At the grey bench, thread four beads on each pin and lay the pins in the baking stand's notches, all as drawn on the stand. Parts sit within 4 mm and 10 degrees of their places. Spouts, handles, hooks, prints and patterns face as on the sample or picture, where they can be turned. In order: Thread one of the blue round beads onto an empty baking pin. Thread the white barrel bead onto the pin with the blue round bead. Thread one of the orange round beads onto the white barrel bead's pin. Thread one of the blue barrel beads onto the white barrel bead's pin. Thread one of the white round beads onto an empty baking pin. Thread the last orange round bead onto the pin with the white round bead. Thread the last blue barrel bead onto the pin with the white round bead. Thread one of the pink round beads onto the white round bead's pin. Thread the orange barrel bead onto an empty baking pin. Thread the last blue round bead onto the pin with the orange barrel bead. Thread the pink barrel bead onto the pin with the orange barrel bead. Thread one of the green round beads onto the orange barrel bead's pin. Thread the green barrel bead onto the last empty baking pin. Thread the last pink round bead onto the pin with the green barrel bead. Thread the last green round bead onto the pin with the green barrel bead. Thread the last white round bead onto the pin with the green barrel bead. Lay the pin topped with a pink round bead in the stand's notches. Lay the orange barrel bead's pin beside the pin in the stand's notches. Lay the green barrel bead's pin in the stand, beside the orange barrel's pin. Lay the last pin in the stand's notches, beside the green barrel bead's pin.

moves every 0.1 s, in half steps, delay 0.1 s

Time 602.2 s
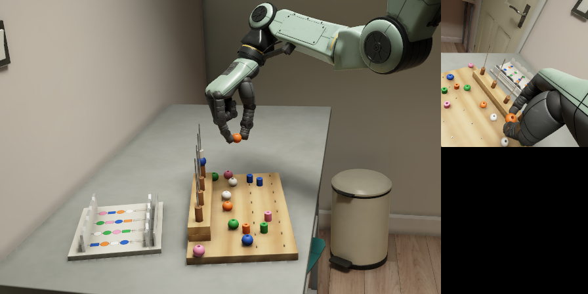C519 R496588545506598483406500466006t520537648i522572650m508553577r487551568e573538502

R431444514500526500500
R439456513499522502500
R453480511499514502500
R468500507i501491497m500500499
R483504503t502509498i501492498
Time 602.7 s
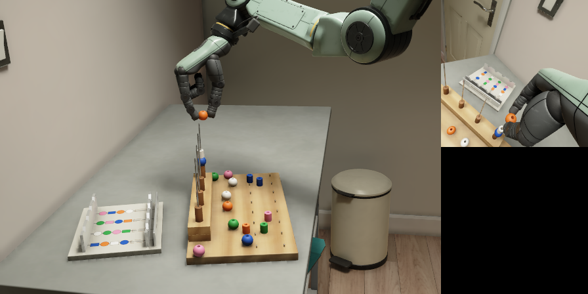C519 R483581548504598482402500479007t520537648i522572650m508554576r486552568e566534506

Rt501505499i500495499m499500500r500499500
R500500500m500500502r501499502
Rm500499504r501498503
R500502500
R500508500503500499500
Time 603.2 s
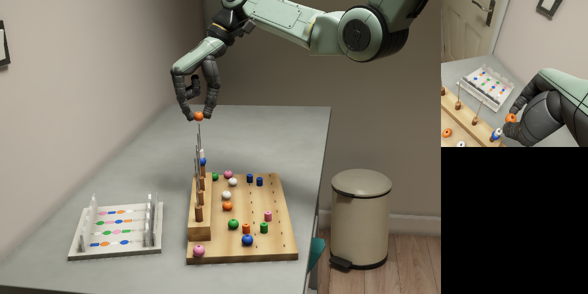C519 R482581548503598482402500479007t520536649i521573651m508553579r487550570e566534506

R499514497
R499520497
R500530500
R500548500
R500562500t501504499i501496499m500500501r500500501
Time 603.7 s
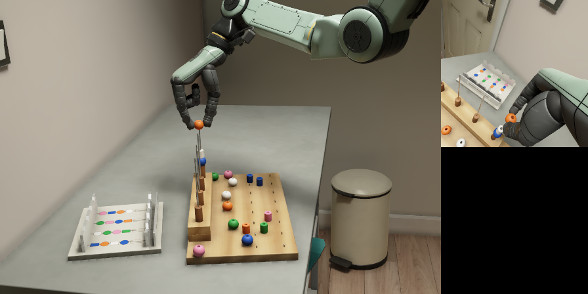C519 R482589548504598483402501479007t520536649i521573651m508553579r487550570e566535505

R500556500t500501500i500499500
R500538500t500499500i500501500m500500499r500500499
R500518500m500500499r500500499
R500506500t500499500i500501500
Rt500499500i500501500
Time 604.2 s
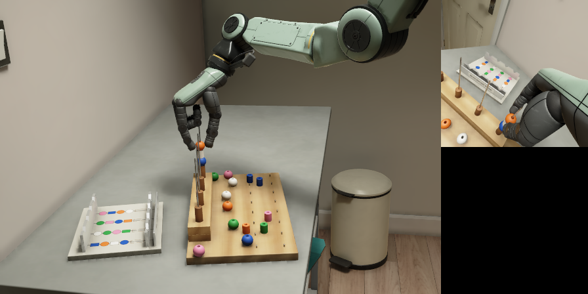C519 R482598548504599483402500479009t520535649i521574651m508553579r487550570e566534506

Rt500497500i499503500
Rt500494500i499507499m500500503r500499503
Rt500495500m500501504r500499506
Rt500498500m500500505r500499507
R502498501t500503500i500498500m499500508r500499507
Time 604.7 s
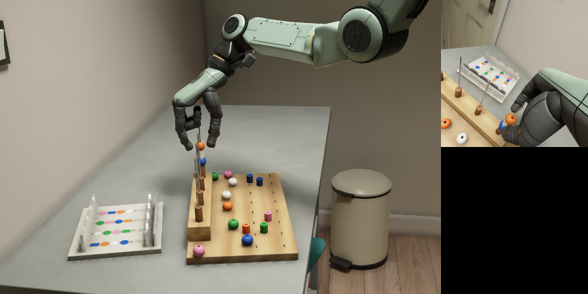C519 R482598548504599483402500479018t520530649i520581650m508553584r487549577e566534506

R499494511500502500500i500499500
R497490525498504499500t500506499i501495499m500500503r500500501
R506494534496506500500t500503500i500498500m500500501r500500501
R519502534494508499500i500498500
R544520523494508499500t500504499i500496499m500500499r500500499
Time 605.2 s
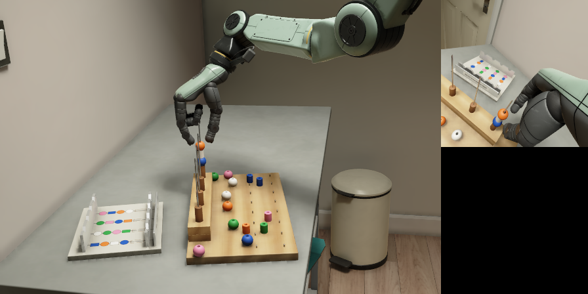C519 R485598555504598480401500484011t520535649i521578650m508552589r487548580e565532510

R566536511494510499500t500501500i500499500m500500501r500501500
R579548502491510500500t500502500i500497500r500500499
R583548502491510500500t500498501i500502501r500500501
R576548503492510498500t500499500i500501500
R564548501494510499500
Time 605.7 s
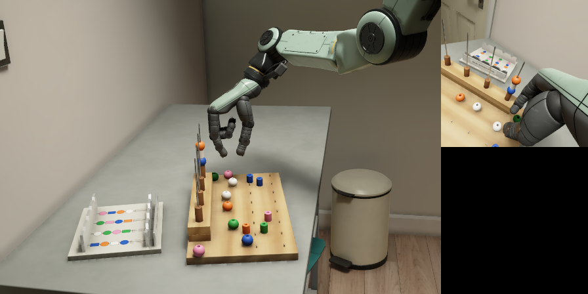C519 R504609556501596472400499493009t520536649i521576650m508552590r487548580e576537507

R541542502495508497500
R520536500496504498500
R504520502
R500508500
hold
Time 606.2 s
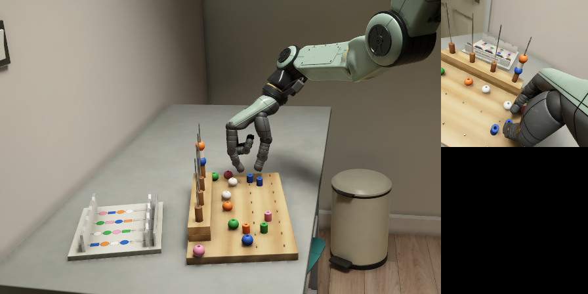C519 R510617556501595470400500497010t520536648i521577650m508552590r487548580e578538508

hold
R499506497
R498514499498500499500
R500522500
R500524500t500501500i500499500e494488513
R500520500t500504500i500496500
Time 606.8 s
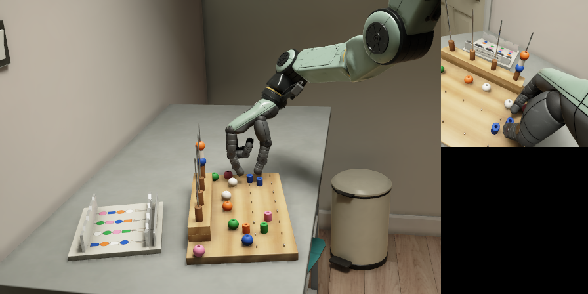C519 R510621556501595469400500497010t520536648i521577650m508552590r487548580e577536510

R500514500
R501510498t499504500i500496500
Rt499503500i500496500
Rt499504500i500496500
Rt499501500i500498500
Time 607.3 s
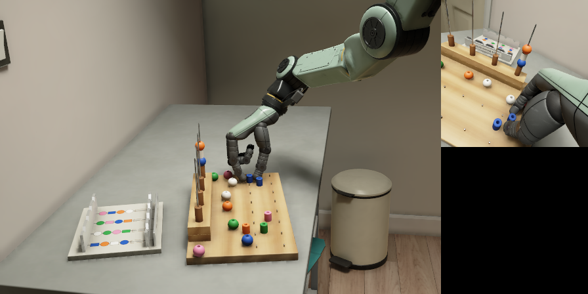C519 R510623556501595469400500497003t520540649i521572650m508552590r487548580e577535511

Rt500503499i501497499m500500499r500500499
Rt500507498i501494498m500500496r500500497
R501500498t500510497i501491497r500500496
R500486500m500500496
R499466502500502500500t501510497i502491497m500500496r500500496
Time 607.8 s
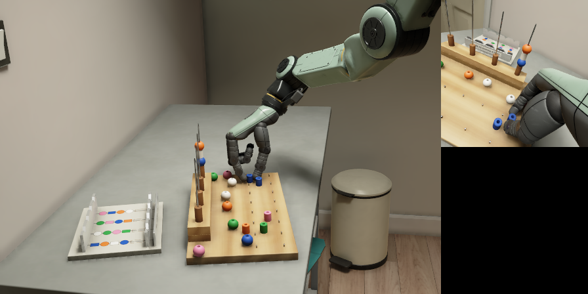C519 R510623556501595469400500497001t520541648i521570650m508553586r487548577e577535510

R501444507500508500500t501506498i501494498m500500496
R498426513500516500500t501505499i501495499m500500496r500500497
R490414513498524499500t501506499i501494498m500500496r500501497
R480410510498532499500t501507498i501493498m500500496r500501497
R463414498500534500500t501508498i501491497m500500496r500501497
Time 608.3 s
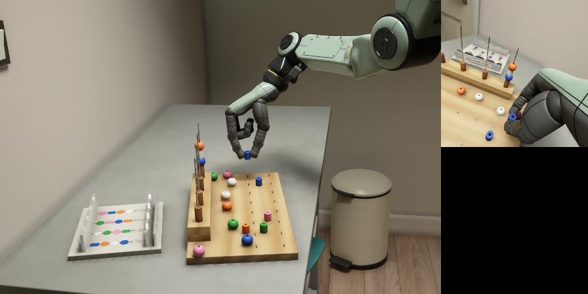C519 R508604559497595469401501512001t520541648i522570650m508553580r487549572e581540502

R448420484500536500500t502510497i501491497r500501497
R438430473500536500500m500501498
R432436466499532502500m500501498r500501498
R434448462499530502500r499502499
R440460467500526500500
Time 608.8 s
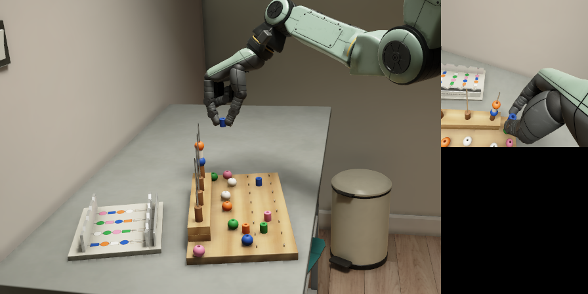C519 R490583552486595473411500546001t520541648i522570650m508554576r487551568e580543492

R453482478500520500500
R468500487499512502500
R486506493499506502500
Rt501506498i501494498
R500500500t501503499i500497499m500500501r500499501
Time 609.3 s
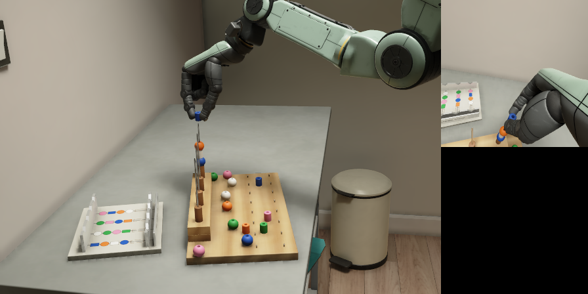C519 R482581548483595474416500555001t520541648i522570650m508554576r486552568e579543490

Rm500499503r501499502
Rm500499504r501498503
R498502499
R498508499501500503500
R500512500
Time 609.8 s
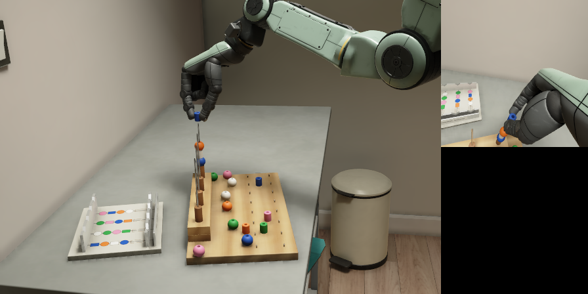C519 R482581548483595474416500555002t520541648i521571650m508553579r487550571e579543489

R501518498501500503500
R501532498
R500546500t500503499i500497499m500500501r500500501
R500544500t500501500i500499500r500500501
R500534500t500499500i500501500m500500499r500500499
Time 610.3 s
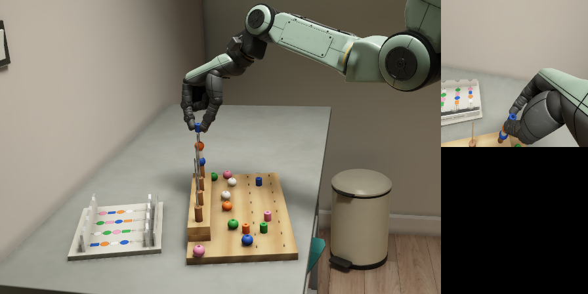C519 R482590548482595474416499555002t520541648i521571650m508553580r487550571e580544488

R500518500m500500499r500500499
Rt500499500i500501500
Rt500499500i500501500
Rt500497500i499503500
hold
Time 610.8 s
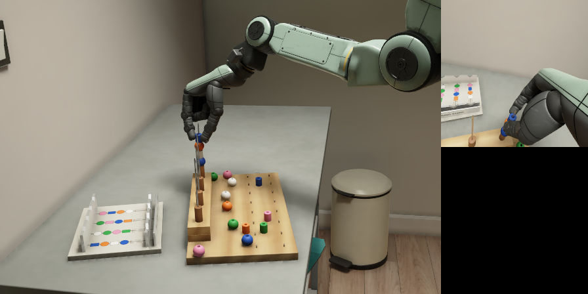C519 R482593548481595475416498555004t520539648i521573650m508553579r487550570e580544488

Ri499503500m500500503r500499504
R502498501i500502500m500501505r500499506
R510494511t500496500i500505500m500500505r500499507
R518494522501500498500m499501504r500499505
R527504526504502497500i499503500
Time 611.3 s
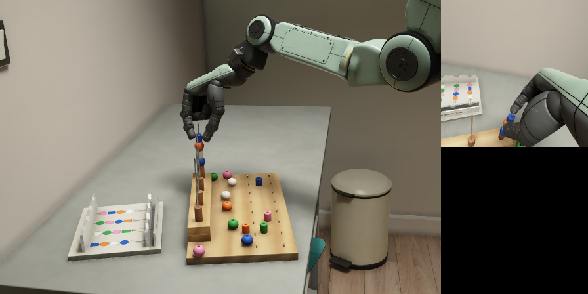C519 R484593550482595475416498555011t520535648i521578650m508553584r487549577e580544489

R536520522504504495500m500500503r500500502
R544548505508506493500
R548572492511508492500m500500502
R547580485511508490500m500500502
R540576486510508489500
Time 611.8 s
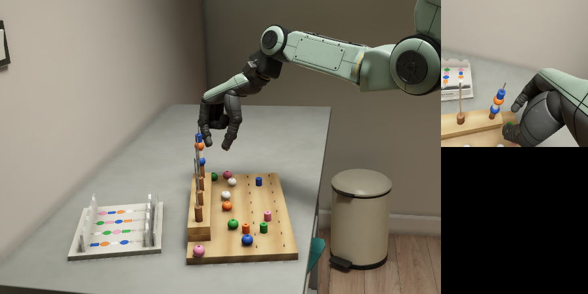C519 R496607552487598483420500560014t520533648i520580650m508553588r487548580e587546483

R524560491505506494500
R510542498m500499501
R502522501t500499500
R500506500
R501500498503500499500
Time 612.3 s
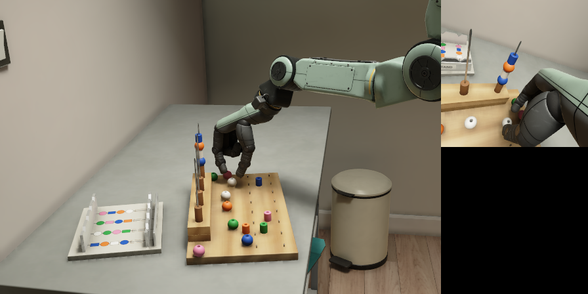C519 R500617551489598485421501562014t520533648i520580650m508552589r487548580e588546481

hold
R500498500
hold
hold
hold
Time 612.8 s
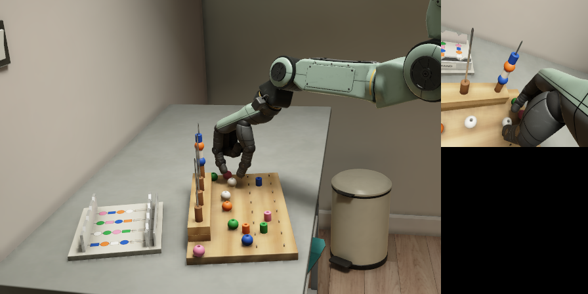C519 R500617551490599486421500562015t520532648i520580650m508552589r487548580e588546481

hold
hold
R499506502
R497514501
R497520501
R500524500499500502500t500501500i500498500
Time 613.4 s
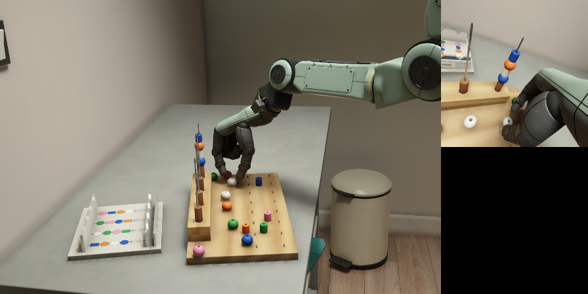C519 R499620552490598486421500562015t520532648i520580650m508552589r487548580e588546481

R500522500t500504500i501495500
R500518500
Rt500504500i501495500
Rt499503500i500495500
Rt499503500i500495500
